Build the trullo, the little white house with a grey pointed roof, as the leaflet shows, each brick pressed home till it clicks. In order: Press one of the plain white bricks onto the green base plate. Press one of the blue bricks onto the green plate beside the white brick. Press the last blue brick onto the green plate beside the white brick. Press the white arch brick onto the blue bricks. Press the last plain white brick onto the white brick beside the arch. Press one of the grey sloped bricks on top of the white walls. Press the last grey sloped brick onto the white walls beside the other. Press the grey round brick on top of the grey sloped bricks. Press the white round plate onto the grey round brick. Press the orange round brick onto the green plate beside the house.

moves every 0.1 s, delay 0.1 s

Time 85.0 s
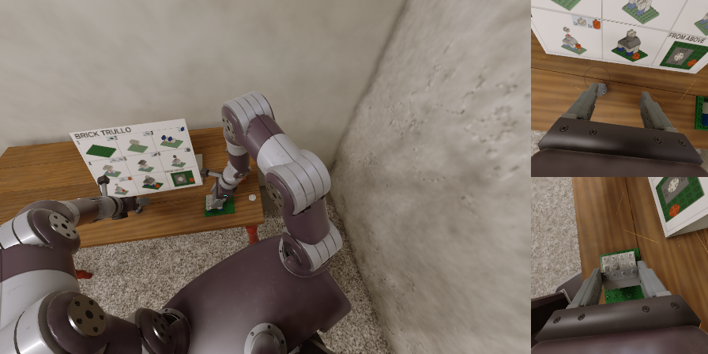C557 R447682337446584492486501599062e492568324 L376675330494585553599499513073e412578264

hold
R501509499
R501506499
R501504499
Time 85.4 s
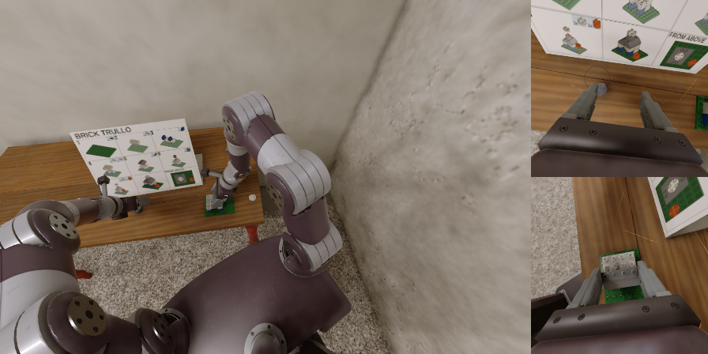C557 R448682337446584492486501599062e492568324 L376675330494585553599499513073e412578264

R501502499
R501501499
hold
hold
R501501499500500499521
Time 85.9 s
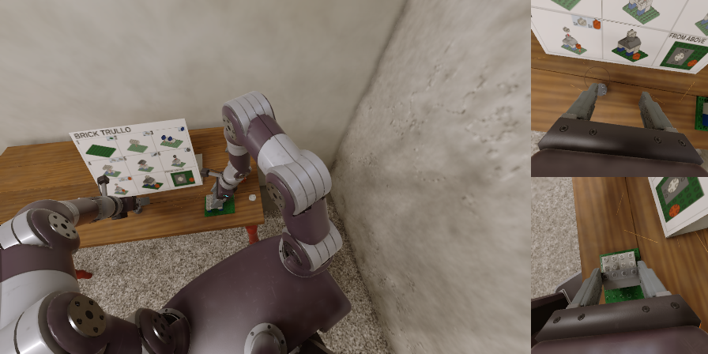C557 R448682337446584492486501599062e492568324 L376675330494585553599499513073e413577263

hold
hold
hold
R502495500
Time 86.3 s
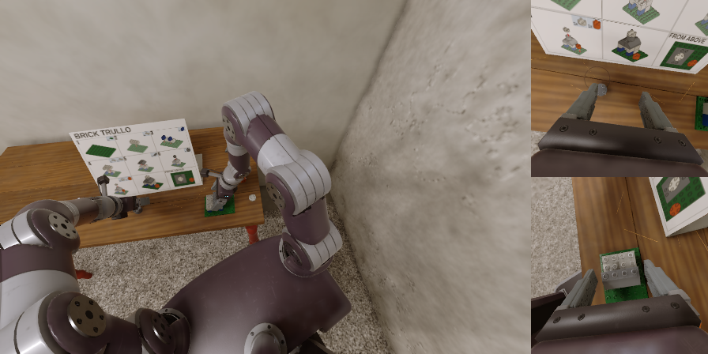C557 R448682337447584492486501599083e492568324 L376675330494585552599499513073e413577263

R505486501
R510478509500501500500
R515473521500502501500
R519475533500503501500
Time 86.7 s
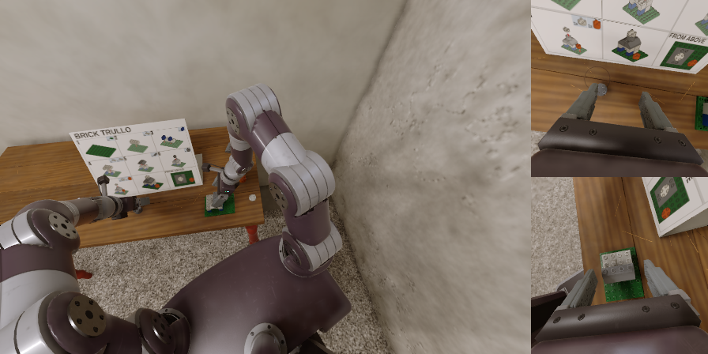C557 R451675340446584492487501599083e495563323 L376675330494585553599499513073e413577263

R521481543500505502500
R522487549500505502500
R521489551500505502500
R520490552500505501500
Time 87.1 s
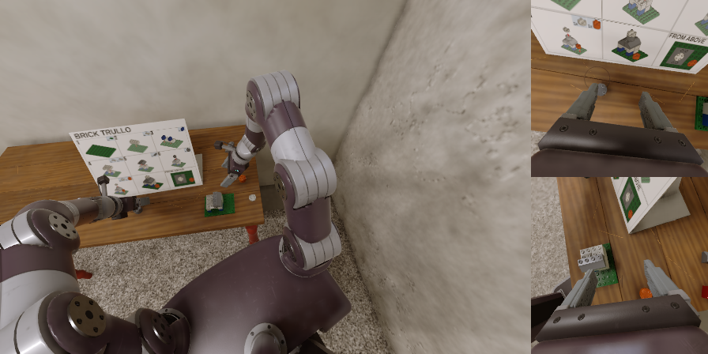C557 R460667358444582495493501600083e505559328 L376675330494585553599499513073e413577263

R519491553501506501500
R516494554501506502500
R511498554501506503500
R505505555501507503500
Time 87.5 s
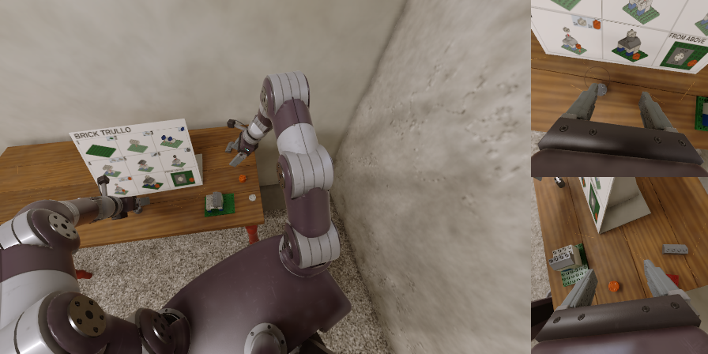C557 R467664381441581500501501600083e511564336 L376675330494585553599499513073e413577263

R498512554501508503500
R490518551502509503500
R482524547502509503500
R477528542502508503500
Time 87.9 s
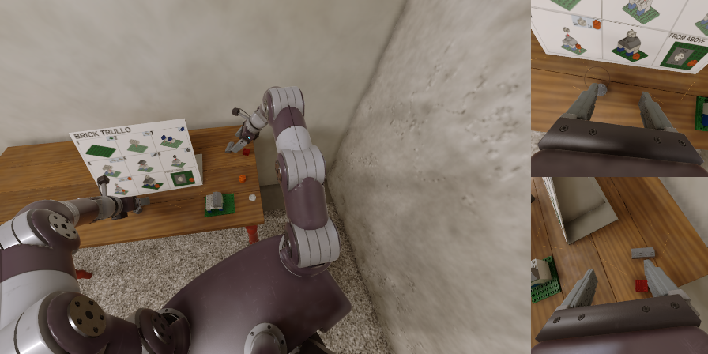C557 R465670404439579507512501599083e512578346 L376675330494585553599499513073e413577263

R476529537502507503500
R477525529502506502500
R480520517502504502500
R486513508
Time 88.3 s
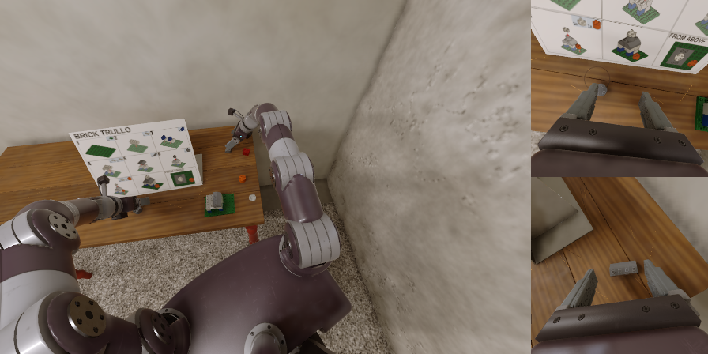C557 R456682418438577513521501598083e508600352 L376675330494585552599499513073e413577263

R492506503
R497502500
hold
hold
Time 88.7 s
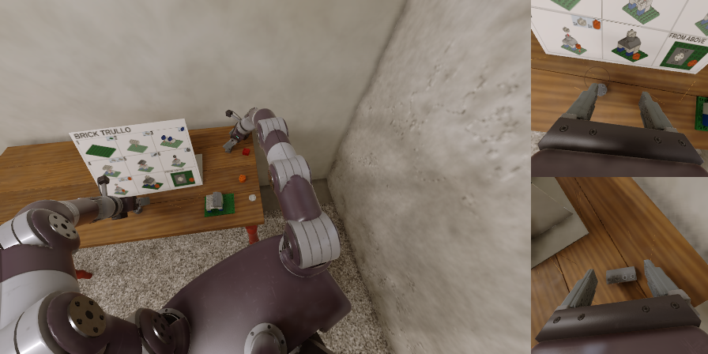C557 R453684419437577514522500598083e506606353 L376675330494585552599499513073e413577263

hold
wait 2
R497504499
R495510499499500501500
R495515499
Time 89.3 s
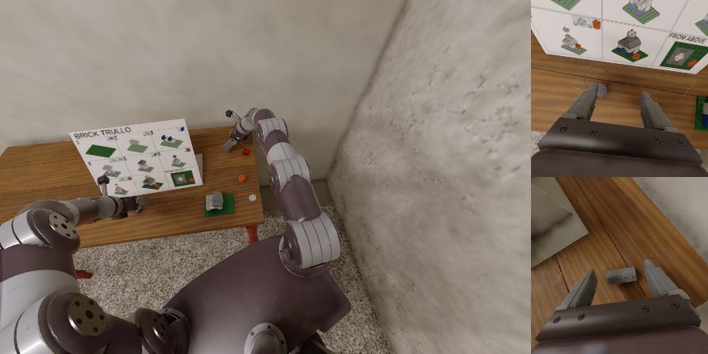C557 R453685419437576514522500598083e506607353 L376675330494585552599499513073e413577263

R496517499
R498515499
R500511500500501500500
R501506500
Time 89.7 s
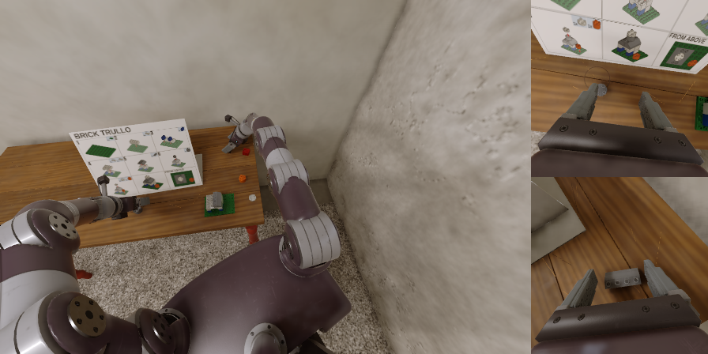C557 R451692419437576513522501598083e505615353 L376675330494585552599499513073e413577263

R500502499500500500500
R500500499
hold
R501500500500500500460 L500500499500500500479
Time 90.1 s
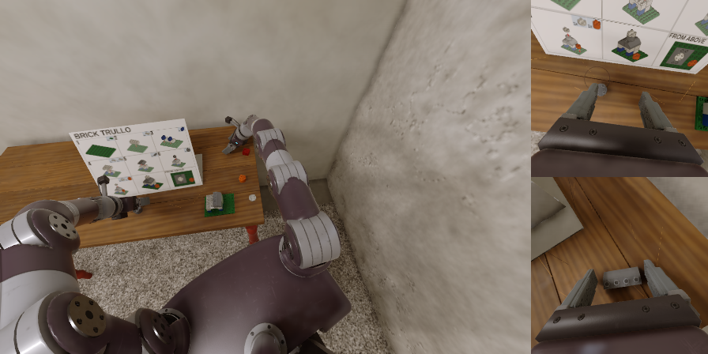C557 R451693419437576513522502597083e505617353 L376675330494585552599499513073e413577263

R500500499500500500460
R500499499500500500460
R500499499500500500490
R501498500500500500490
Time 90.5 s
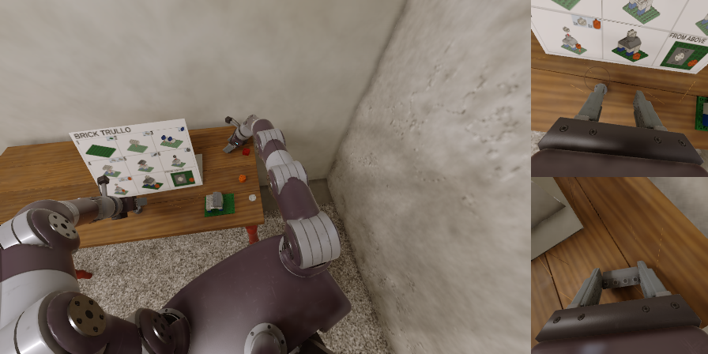C557 R451693419437576513522502597062e505617353 L376675330494585552599499513052e413577263

R501491499500500500490 L497500498503502501500
R500481497 L493502497505504501500
R499473488500499500500 L487503495509507501500
R497470476500497500500 L483505495512509500500
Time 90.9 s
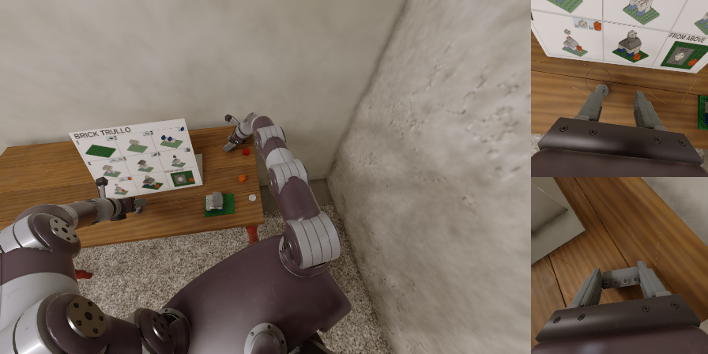C557 R451689419437576513523502597062e505612353 L375675329495583555599500510052e412580261

R496474463500495500500 L481509495513510500500
R496480453500493500500 L483513496512510501500
R495483448499493499500 L489515503509507501500
R495484447499493499500 L496515508505503500500
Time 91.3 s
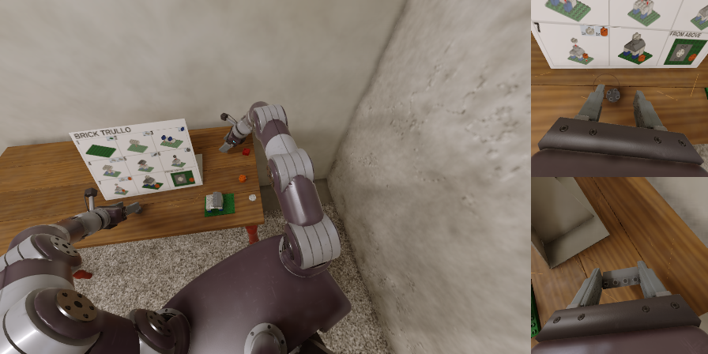C557 R450678406436576511517500599062e504590349 L368679328504572569600499495052e406591257

R495486447499492500500 L499509506
R495487446499492500500 L501503502
R495489446499493500500
R495491446499493500500
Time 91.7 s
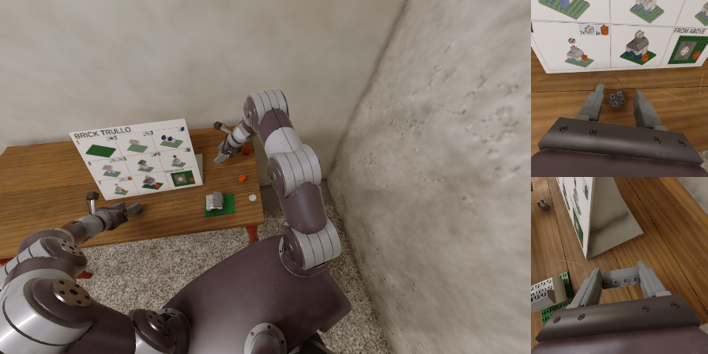C557 R447672384435576505507500600062e502575339 L366683330506569572600499492052e403597258

R495494446500492500500
R495496445500492499500
R495497445499493500500
R495499446499493500500e491487481 Le500501500
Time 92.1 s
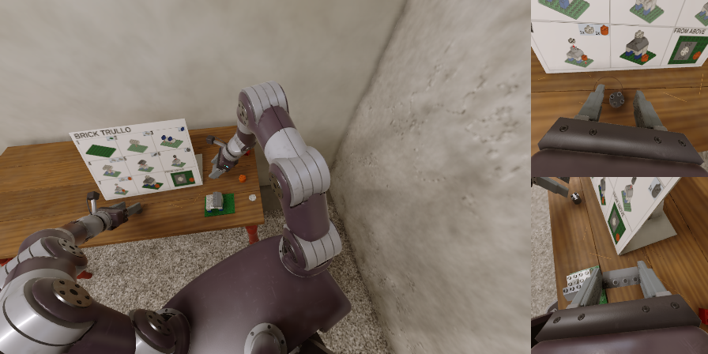C557 R445669361436577499498499600062e499565329 L366683330506569572600499493052e403597258

R495502449500493500500
R495505454500494500500
R497511468499495500500
R499514483
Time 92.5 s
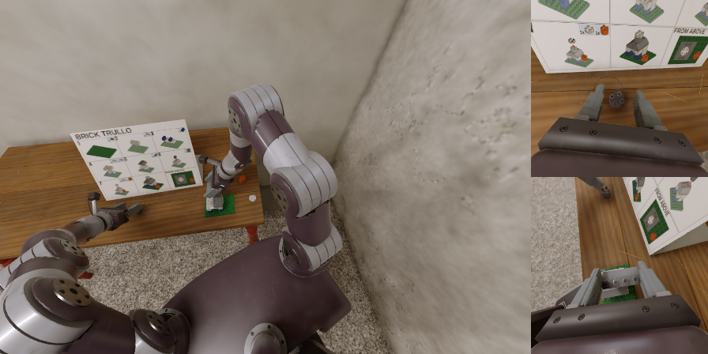C557 R443670340436577493489499599062e496562321 L366684330506569572600499493052e403598258

R500510493
hold
hold
hold
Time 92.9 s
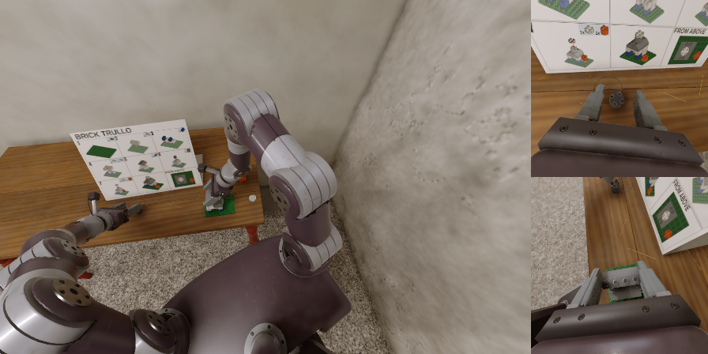C557 R443674335436577491486500599062e494565321 L366684330506569572600499493052e404598258

hold
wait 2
R497504500
R494508500499499501500
R495511500
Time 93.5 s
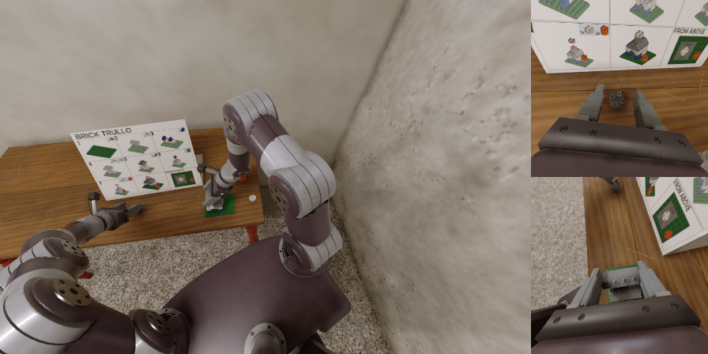C557 R441675336436577491486500599062e494565321 L366684330506569572600500493052e403598258

R497512500
R500512499
R502510499
R502507500
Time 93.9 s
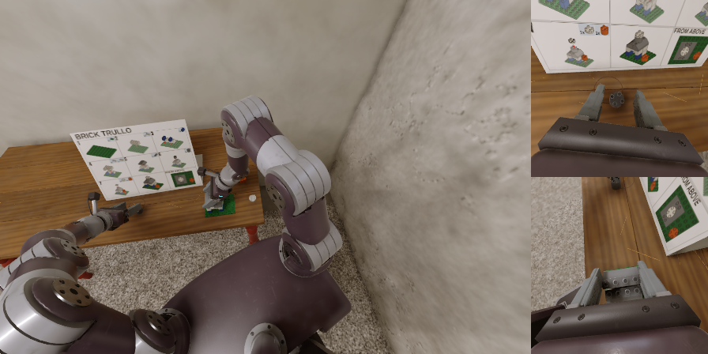C557 R440680336436576490485501599062e492570323 L366684330506569572600500493052e404598258

R501505500
R500503500498500500500
R500501500496500500500
R501501499498500502500
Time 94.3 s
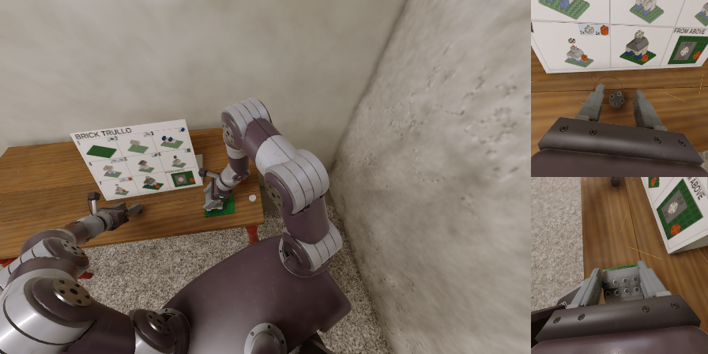C557 R440682336436576488485503599062e491572325 L366684330506569572600500493052e403598258

R502502499502500504500
R501502499505500501500
R501503498506500497500
R500504498502500495500
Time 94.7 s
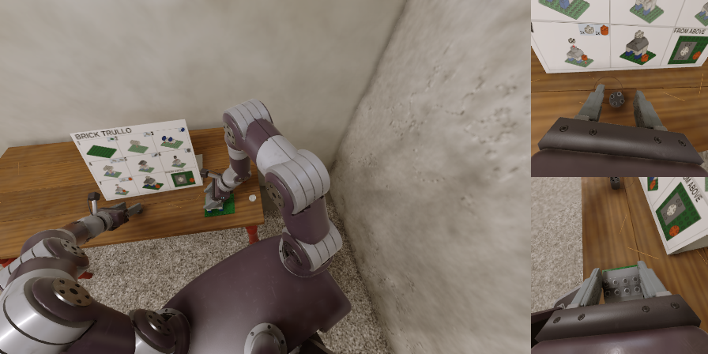C557 R440682336434575491485499599062e492573325 L366684330506569572600500493052e403598258

R500505499498500494500
R501507500497500497500 L500500500
R501509500499500502500
R501511499
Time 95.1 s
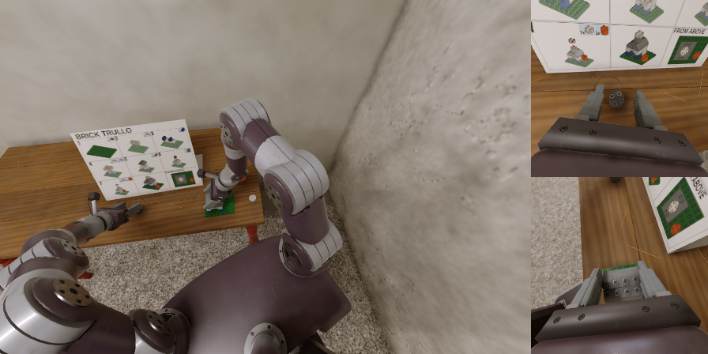C557 R440682336437577490485501599062e490572324 L366684331506569572600500493052e403598259

R501511499
R501511499500500498500
hold
R501509499500500499500
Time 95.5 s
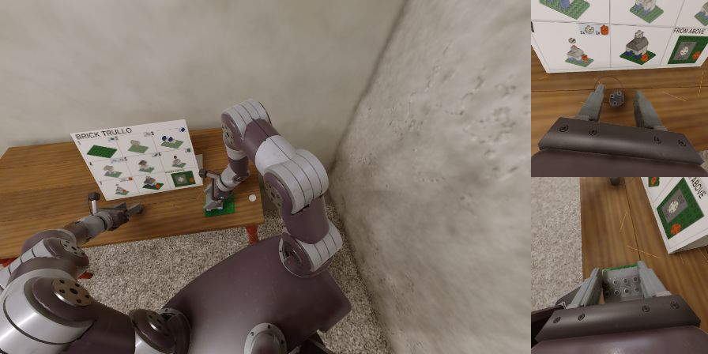C557 R440683336436576490486501599062e491573326 L366684331506569572600500493052e403598259

R501506499
R501504499
R501501499500500499500
hold
hold
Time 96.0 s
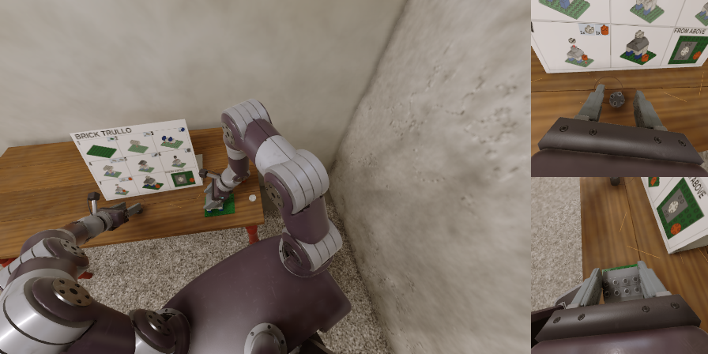C557 R441682336436576490486501599062e491573325 L366684330506569572600499493052e403598258

R501501499500500500510
hold
hold
hold
hold
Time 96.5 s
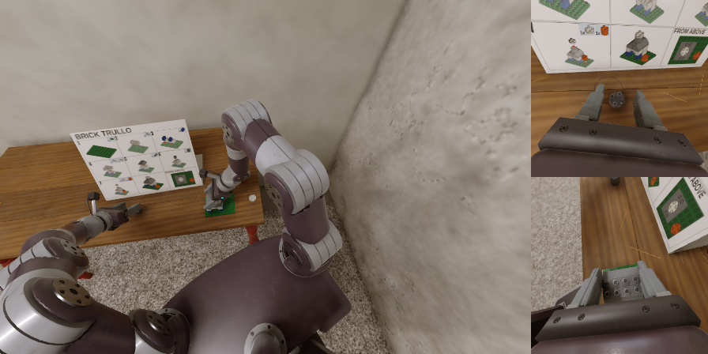C557 R441683336435576490486501599062e491573325 L366684330506569572600499493052e403598258

hold
R501498500 L501501500
R503491500 L501505503500501500500
R508483500 L501509506
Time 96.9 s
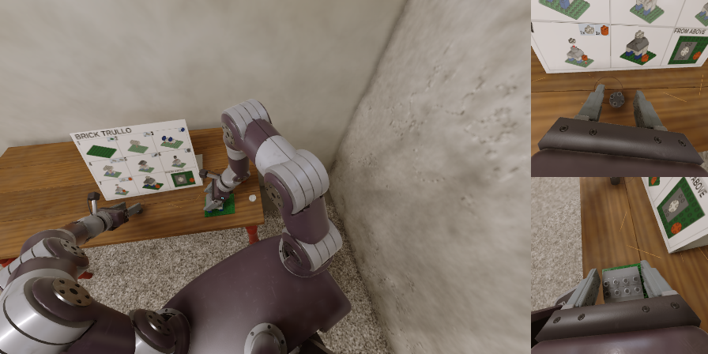C557 R441683336436576490486501599072e491573325 L366684330506569572600499493052e403598258

R518476501 L501514505500501501500
R529472502 L501518504499501501500
R540478502 L501516502
R548487503500500500500 L501512500
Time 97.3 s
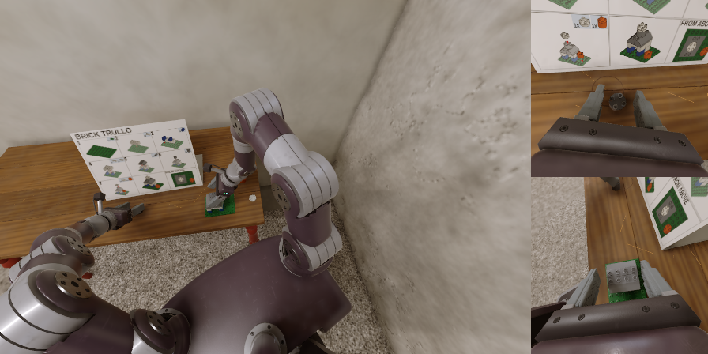C557 R448673336436576490486501599072e498564322 L366690333507570571600500491052e402603261

R550495503
R547501502501499499500
R538503501
R527504500 L500501499
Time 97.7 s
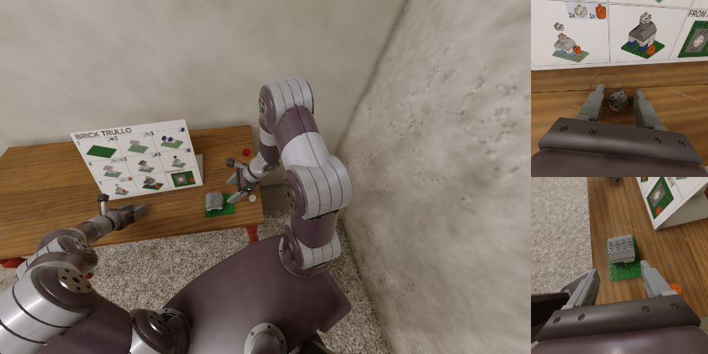C557 R468669338435576491486500599072e512559324 L366693333507570571600500491052e401605261

R514503500
R504502500500500500500
hold
hold
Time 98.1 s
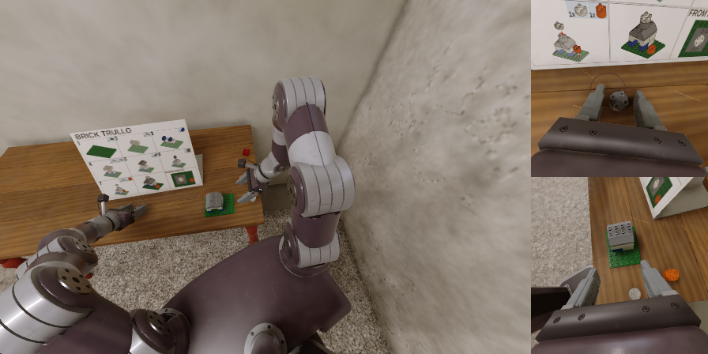C557 R475670338436576491485500599072e517560325 L366693333506570571600500491052e401605261

R501500499500500500479 L501500500501500500460
L501500500501500500460
L500500499500500500460
L500500499500500500490
